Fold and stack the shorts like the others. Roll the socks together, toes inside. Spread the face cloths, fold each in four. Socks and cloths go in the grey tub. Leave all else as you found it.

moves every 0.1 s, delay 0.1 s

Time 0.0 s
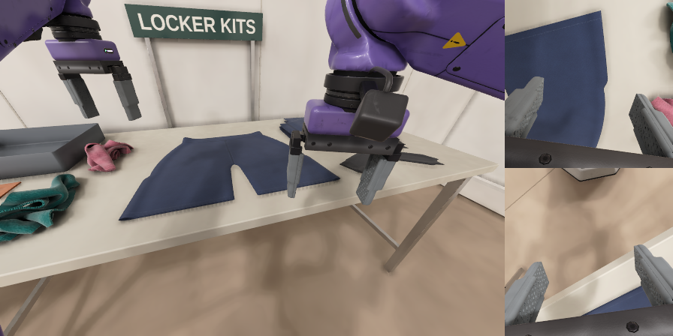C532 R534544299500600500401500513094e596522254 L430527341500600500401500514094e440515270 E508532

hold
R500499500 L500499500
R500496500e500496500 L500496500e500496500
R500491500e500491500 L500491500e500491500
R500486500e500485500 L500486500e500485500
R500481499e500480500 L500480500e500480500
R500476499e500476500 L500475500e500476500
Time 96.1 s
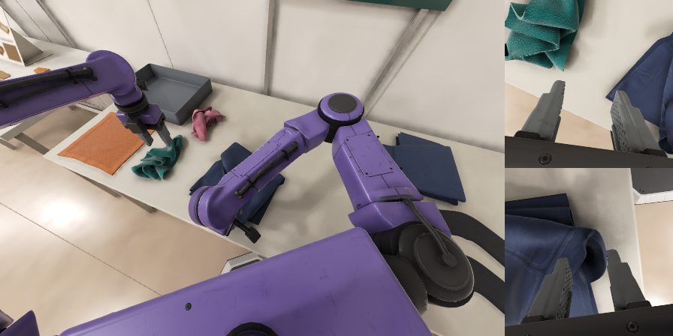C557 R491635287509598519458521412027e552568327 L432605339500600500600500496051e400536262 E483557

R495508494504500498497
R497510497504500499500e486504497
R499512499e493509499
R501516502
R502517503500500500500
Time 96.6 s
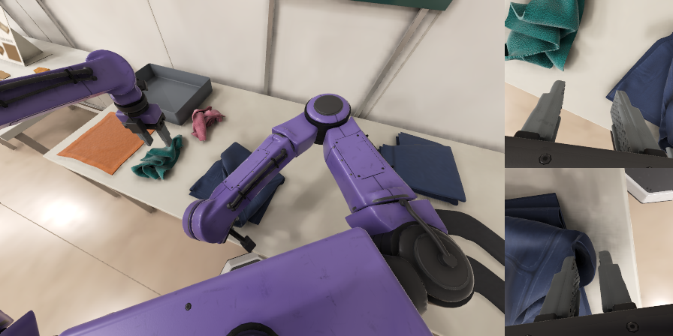C557 R490639286511597524459526413024e547569326 L432604339500600500600500496051e401536262 E483557

R502515504
R502511503
R501506501
R500503500
hold
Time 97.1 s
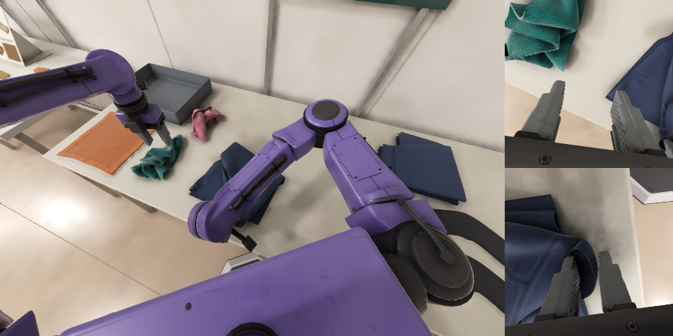C557 R490644287511597523459526413024e548572326 L432604339500600500600500496051e400536262 E483557

R500500500500500500493
R500500500
hold
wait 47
R500500500500500500493
hold
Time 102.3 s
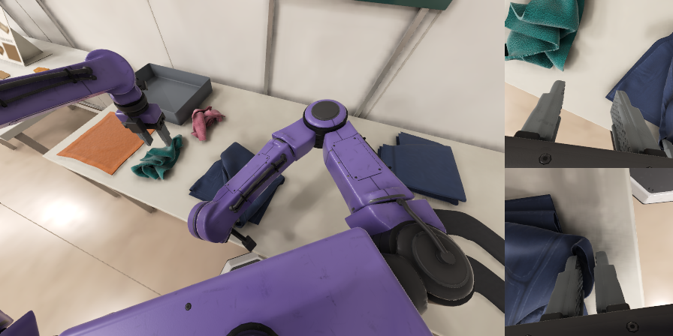C557 R490644287511597523459526413010e548572326 L432604339500600500600500496051e400536262 E483557

hold
hold
R500500500500500500497
hold
R500500500500500500495
hold
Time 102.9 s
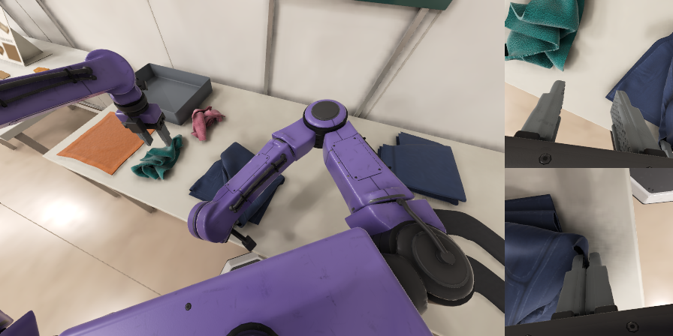C557 R490644287511597523459526413002e548572326 L432604339500600500600500496051e400536262 E483557

hold
hold
R501491500
R501482500e502488500
R501472501500499500500e503482499
R501466501e506478500
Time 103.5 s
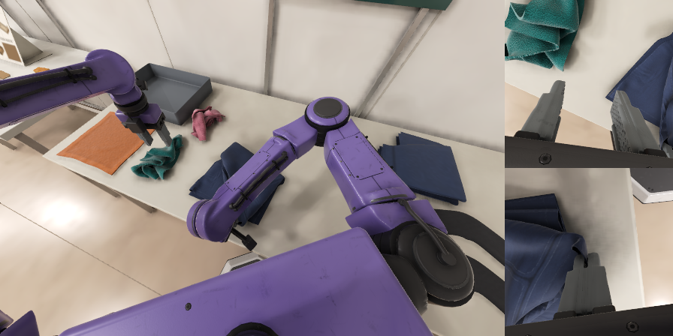C557 R490639287511597523459526413002e548569326 L432604339500600500600500496051e400536262 E483557

R502461502e506473498
R502458502e508470498
R503459503500499500500e510471497
R503461504e510473496
R505462509e515475496
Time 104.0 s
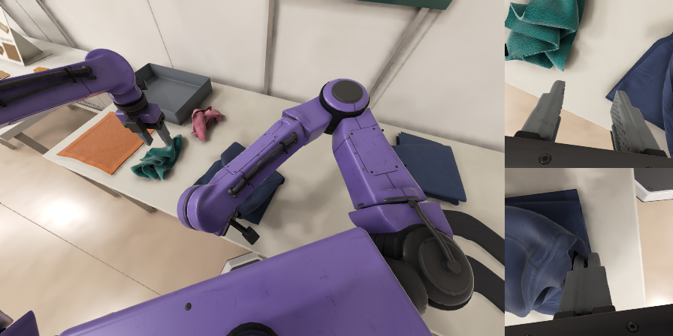C557 R491623288510597523460525412002e552557325 L432604339500600500600500496051e400536262 E483557

R507463513500499499500e519478497
R509463520e525481497
R511463524e529484497
R513464529
R514466532501499500500
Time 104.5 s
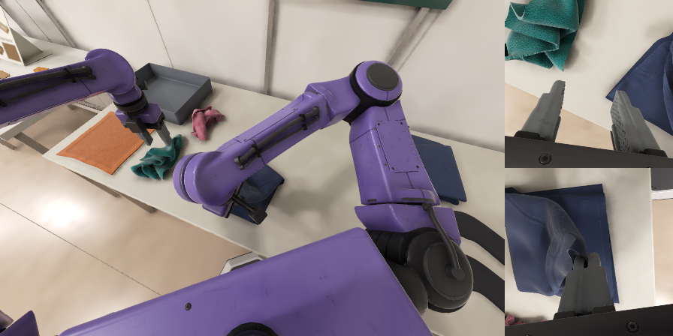C557 R495607296510597523461525411002e563550324 L432604339500600500600500496051e400536262 E483557

R514470532
R514473532
R514476532e526498496
R514478533e524502497
R514480535
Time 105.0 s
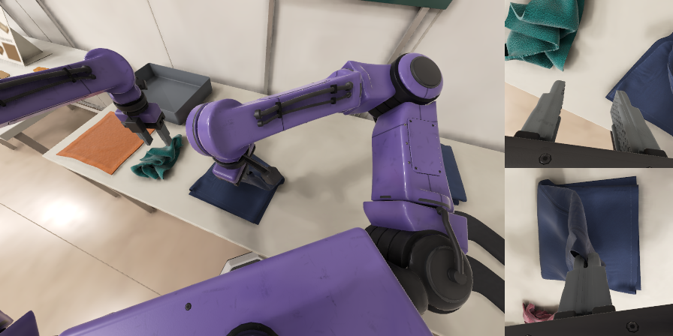C557 R501596310510597524462526411002e575548322 L432604339500600500600500496051e400536262 E483557

R515481536500499499500
R516482538
R516483538
R516484538
R516485537e515508498
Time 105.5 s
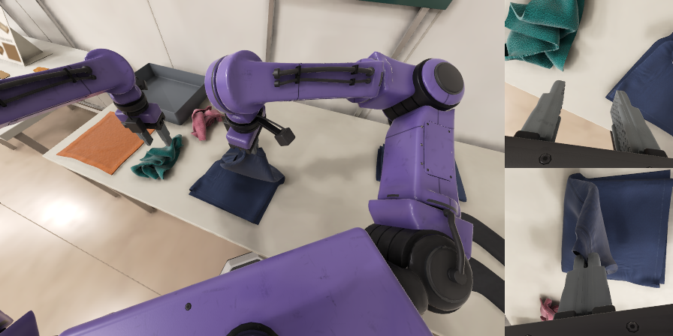C557 R507589325510597523463525411002e584549321 L432604339500600500600500496051e400536262 E483557

R514487534e513509499
R513490530e510508499
R510492524501499500500
R508494519
hold
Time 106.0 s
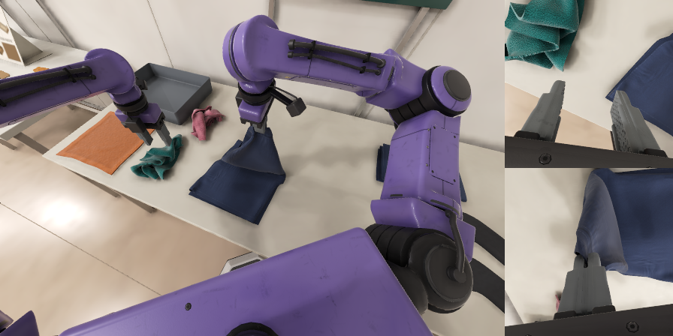C557 R512585337510597524463526411002e588551320 L432604339500600500600500496051e400536262 E483557

hold
R501500502
hold
hold
hold
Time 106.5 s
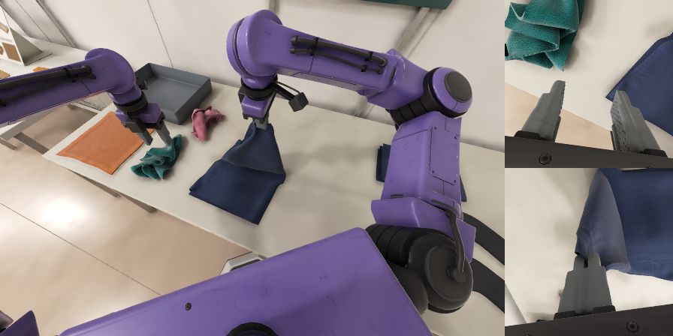C557 R513584338510597524463526411002e588552320 L432604339500600500600500496051e400536262 E483557

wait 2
R502500506501500499500
R505501513503500499500
R509503521504500498500
R512504526505500498500
R513506530505500498500
